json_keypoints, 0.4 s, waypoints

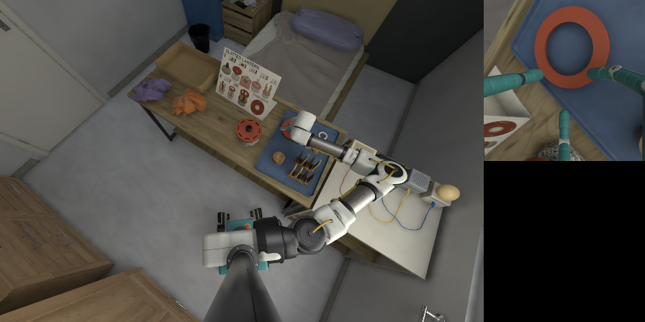R 616 -363 903, 43 -12 -90, -80 41 -44, 67, tips 0 -38 199, 35 20 199, -35 20 199. Base. Camera 74 -15 1834, 36 -3 -93, -10 -100 0
{"arm": {"points": [565.2, -348.9, 1010.6, 651.2, -381.0, 922.1, 581.8, -345.8, 884.1], "thumb": [0.0, -38.4, 198.8], "index": [35.1, 20.1, 198.9], "middle": [-35.0, 20.0, 198.8]}, "base": [0.0, 0.0, 0.000]}

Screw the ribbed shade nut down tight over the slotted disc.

{"arm": {"points": [580.2, -533.3, 1000.0, 636.4, -559.0, 887.3, 551.6, -524.8, 875.0], "thumb": [0.0, -42.4, 199.8], "index": [37.1, 21.2, 199.9], "middle": [-37.0, 21.0, 199.8]}, "base": [0.1, -0.2, 0.000]}
